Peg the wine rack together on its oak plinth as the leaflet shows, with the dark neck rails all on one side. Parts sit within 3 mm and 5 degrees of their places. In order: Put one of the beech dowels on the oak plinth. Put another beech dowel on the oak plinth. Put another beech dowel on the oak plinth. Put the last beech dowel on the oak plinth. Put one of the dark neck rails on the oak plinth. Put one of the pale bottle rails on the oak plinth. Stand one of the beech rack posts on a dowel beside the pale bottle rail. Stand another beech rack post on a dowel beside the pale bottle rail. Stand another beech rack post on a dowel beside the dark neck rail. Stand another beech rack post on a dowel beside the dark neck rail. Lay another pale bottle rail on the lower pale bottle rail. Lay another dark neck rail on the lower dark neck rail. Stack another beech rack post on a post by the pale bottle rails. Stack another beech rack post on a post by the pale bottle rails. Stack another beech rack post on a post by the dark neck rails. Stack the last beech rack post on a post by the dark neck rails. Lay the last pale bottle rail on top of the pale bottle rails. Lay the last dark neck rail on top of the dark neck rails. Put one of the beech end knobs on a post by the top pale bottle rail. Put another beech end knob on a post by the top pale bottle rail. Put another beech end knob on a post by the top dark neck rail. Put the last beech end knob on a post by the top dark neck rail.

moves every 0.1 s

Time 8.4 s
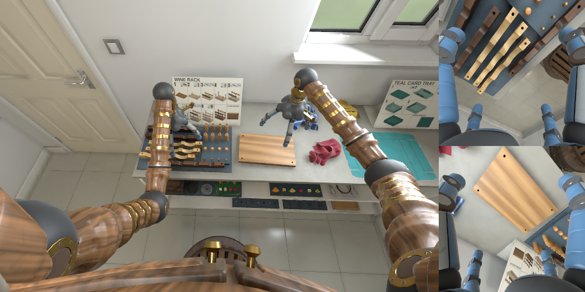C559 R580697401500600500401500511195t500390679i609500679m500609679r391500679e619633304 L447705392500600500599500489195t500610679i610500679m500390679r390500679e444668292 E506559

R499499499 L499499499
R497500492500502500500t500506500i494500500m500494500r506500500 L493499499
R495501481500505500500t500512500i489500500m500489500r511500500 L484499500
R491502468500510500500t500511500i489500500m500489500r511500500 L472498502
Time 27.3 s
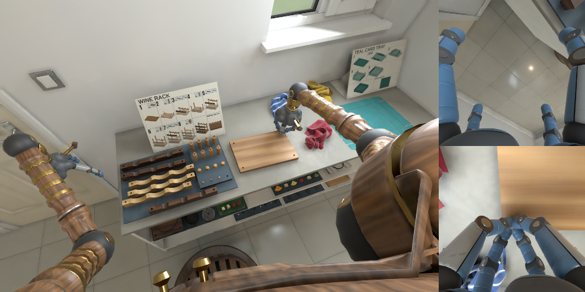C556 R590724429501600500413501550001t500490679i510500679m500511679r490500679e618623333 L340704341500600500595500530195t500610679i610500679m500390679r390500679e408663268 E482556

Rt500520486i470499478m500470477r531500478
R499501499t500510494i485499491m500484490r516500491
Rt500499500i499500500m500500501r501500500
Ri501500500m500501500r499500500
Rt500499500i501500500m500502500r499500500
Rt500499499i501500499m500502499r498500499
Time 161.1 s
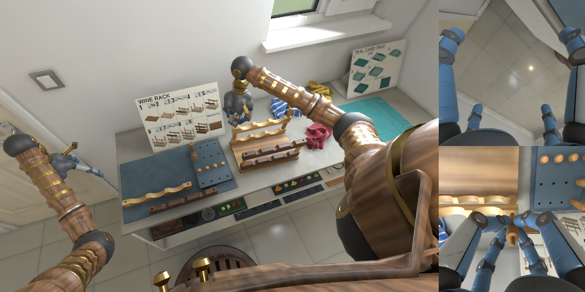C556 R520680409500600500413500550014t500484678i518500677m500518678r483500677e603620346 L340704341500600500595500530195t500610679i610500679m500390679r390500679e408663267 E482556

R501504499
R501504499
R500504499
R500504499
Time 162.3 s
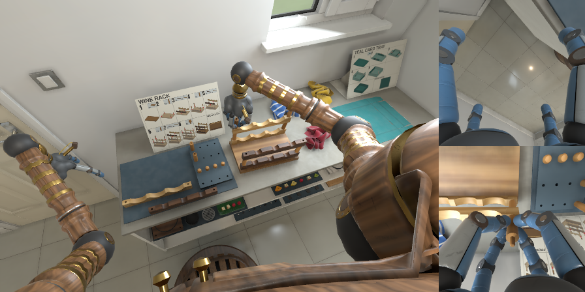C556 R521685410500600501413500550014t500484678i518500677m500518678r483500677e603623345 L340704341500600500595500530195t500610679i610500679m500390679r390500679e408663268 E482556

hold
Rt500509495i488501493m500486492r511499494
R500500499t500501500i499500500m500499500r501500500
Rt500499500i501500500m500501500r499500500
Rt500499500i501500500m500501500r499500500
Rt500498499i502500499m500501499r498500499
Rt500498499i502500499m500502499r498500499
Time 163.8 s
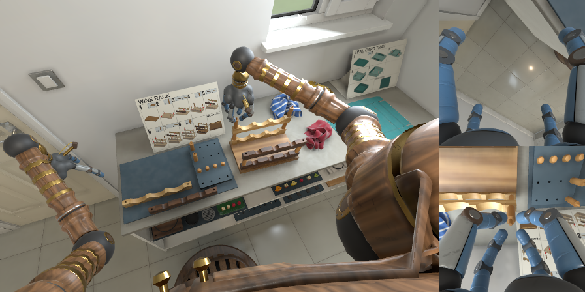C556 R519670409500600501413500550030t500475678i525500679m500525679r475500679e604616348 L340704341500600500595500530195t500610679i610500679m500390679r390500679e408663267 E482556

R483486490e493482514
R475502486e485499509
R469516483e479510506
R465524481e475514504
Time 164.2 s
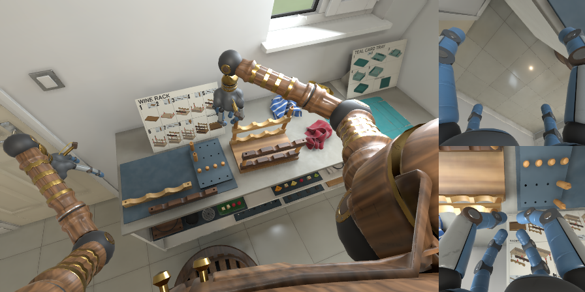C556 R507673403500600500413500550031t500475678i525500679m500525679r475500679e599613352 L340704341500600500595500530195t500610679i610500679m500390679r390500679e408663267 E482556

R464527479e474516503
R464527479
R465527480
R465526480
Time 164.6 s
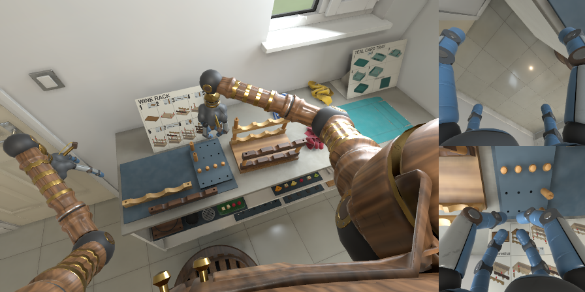C556 R491685394501600500413501550031t500475678i525500679m500525679r475500679e588621353 L340704341500600500595500530195t500610679i610500679m500390679r390500679e409663267 E482556

R465527480
R465527480500500500500e471512501
R466526480e471510501
R468524483500500501500e473510499
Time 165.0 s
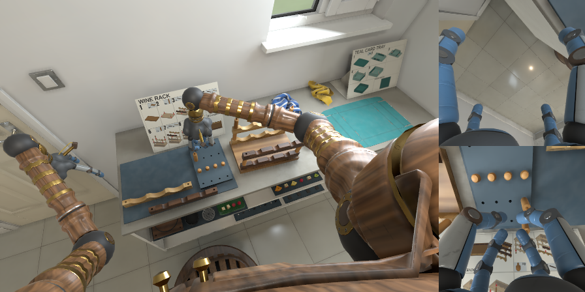C556 R477696387501600500413501550031t500475678i525500679m500525679r475500679e575626353 L340704341500600500595500530195t500610679i610500679m500390679r390500679e409663267 E482556

R475519485
R484512489
R493505494
R499501498
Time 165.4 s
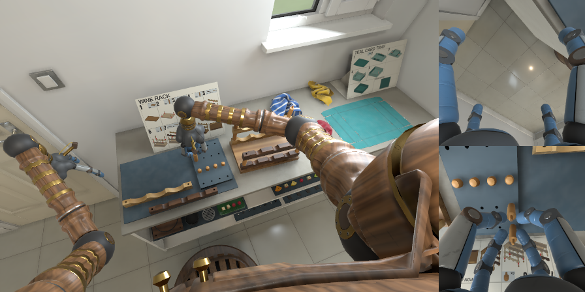C556 R469702382501600500413501550031t500475678i525500679m500525679r475500679e569630352 L340704341500600500595500530195t500610679i610500679m500390679r390500679e409663267 E482556

hold
hold
R502508499
R502517499
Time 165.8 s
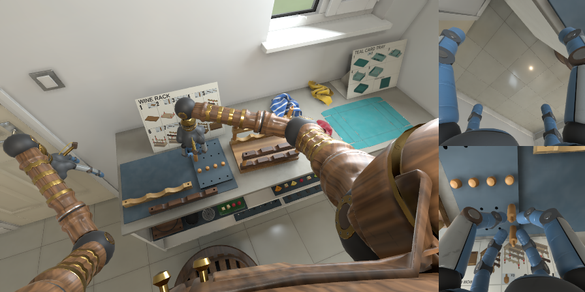C556 R469704382500600499413501550031t500475678i525500679m500525679r475500679e569630352 L340704341500600500595500530195t500610679i610500679m500390679r390500679e409663267 E482556

R502525499
R502529500
R501526499501500501500e496507495
R501519499t500502500i498500500m500498500r503500500e497504498
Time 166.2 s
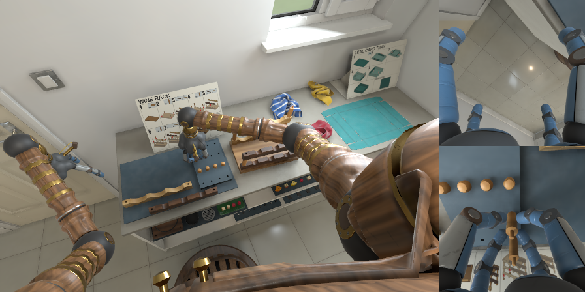C556 R469717382500600500413500550030t500475678i525500679m500525679r475500679e568634349 L340704341500600500595500530195t500610679i610500679m500390679r390500679e409663267 E482556

R501510499t500508500i495500500m500495500r505500500
R501504499t500507500r505500500
Ri495500500m500495500r505500500
Rt500503500i495500500m500495500r505500500
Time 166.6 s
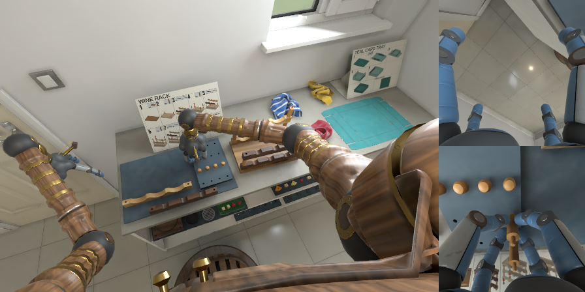C556 R469719382500600500413500550019t500481679i520500679m500520679r481500679e568635348 L340704341500600500595500530195t500610679i610500679m500390679r390500679e409663267 E482556

Rt500503498i495500497m500495497r505500497
R501497499t500510494i486500491m500486491r514500491
R501488499t500515491i478500486m500478486r521500486
R503478500t500511494i483500491m500483491r516500491
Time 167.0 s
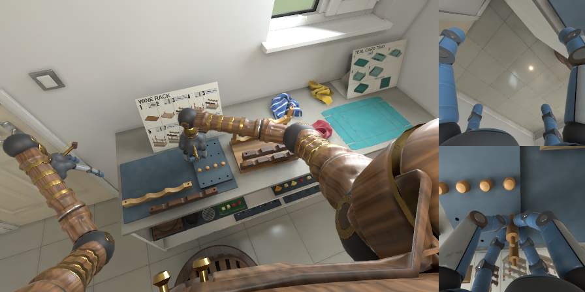C556 R470715382500600500413500550015t500483677i518500678m500518678r483500677e568635348 L340704341500600500595500530195t500610679i610500679m500390679r390500679e409663267 E482556

R512474500t500512493i482501489m500482489r517500490
R523475501t500514492i480501488m500480488r519500488
R536478501t500516490i477501485m500477485r522500486e530492499
R545480502t500518489i474501483m500474483r525500484e537491496
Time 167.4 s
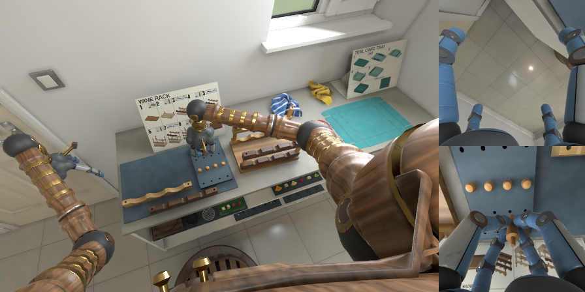C556 R482705383499600501413499550014t500484677i518500677m500518677r483500677e579632348 L340704341500600500595500530195t500610679i610500679m500390679r390500679e409663267 E482556

R549481502i473500482m500473482r526500483e539492492
R549482502t500518489m500472482e538493490
R549484502r526499483e537492489
R550485502e537491488
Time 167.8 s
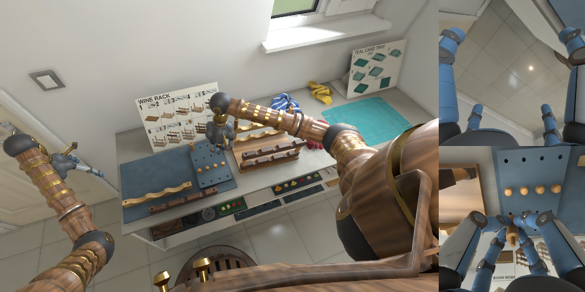C556 R503698384499600501413499550014t500484677i518499677m500518677r484500677e597629343 L340704341500600500595500530195t500610679i610500679m500390679r390500679e408663267 E482556

R550485503e536490486
R550485503e534489485
R550486502e533489484
R550486501e532488483
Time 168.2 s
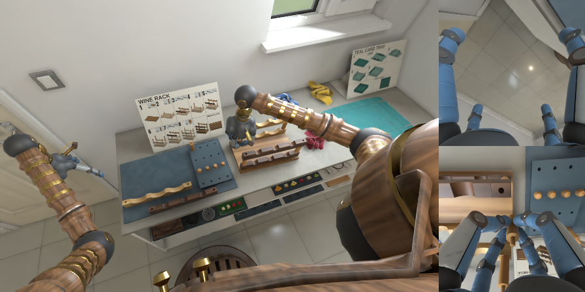C556 R525691386499600501413499550014t500484677i518499677m500518677r484500677e615624335 L340704341500600500595500530195t500610679i610500679m500390679r390500679e408663268 E482556

R550486502e531487482
R550486503e529487482
R549486502t500517490i476501485m500476485r522499486e528487481
R549486502t500518489i474501483m500474483r524499484e526486480
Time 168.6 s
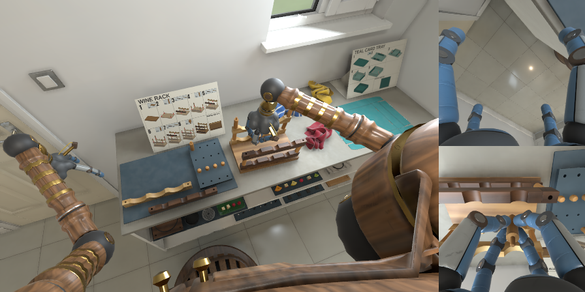C556 R548685387499600500413499550014t500484677i518499677m500518677r484500677e629619325 L340704341500600500595500530195t500610679i610500679m500390679r390500679e408663268 E482556

R549487502t500513493i481501489m500481489r517499490e524486480
R549487502t500515491i478501487m500478487r520499488e523486480
R549488502t500513492i481501489m500481489r517499490e521486480
R549488502e520486480
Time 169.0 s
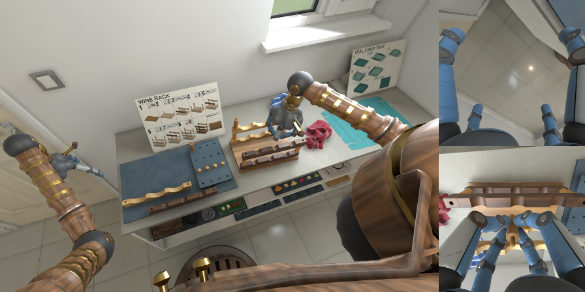C556 R567681388499600500413499550014t500484677i518499677m500518677r484500677e641613314 L340704341500600500595500530195t500610679i610500679m500390679r390500679e408663268 E482556

R550489502t500515491i478501487m500478487r520499488e518486480
R549490501t500514492i480501488m500480488r518499490e516487481
R549492502t500516490i477501485m500477485r521499487e514488482
R545495501t500518489i474501483m500474483r524499485e511490484
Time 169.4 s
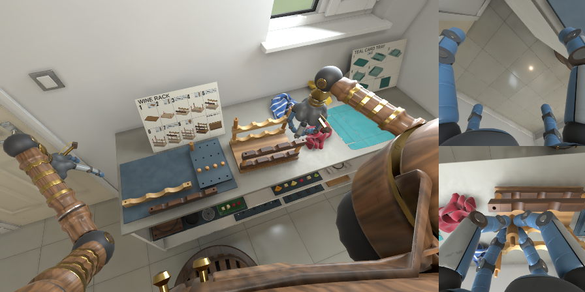C556 R592677390499600500413499550014t500484677i518500677m500518677r483500677e649607303 L340704341500600500595500530195t500610679i610500679m500390679r390500679e408663268 E482556

R534500501t500516490i477501486m500477486r521499487
R522505500t500518489i474501484m500474484r524499485
R509504499t500516490i477501486m500477486r521499487
R502501499t500513492i481501489m500481489r516499490
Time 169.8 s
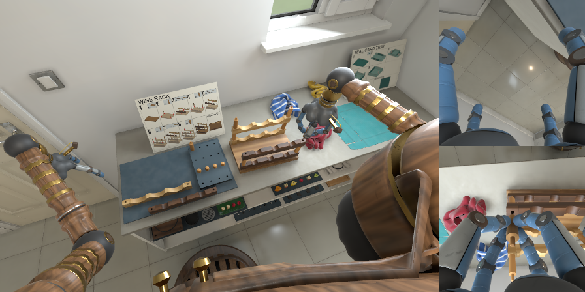C556 R600678391499600500413499550014t500484677i518500677m500518677r483500677e651606299 L339704341500600500595500530195t500610679i610500679m500390679r390500679e408663268 E482556

hold
hold
hold
hold
R499498498
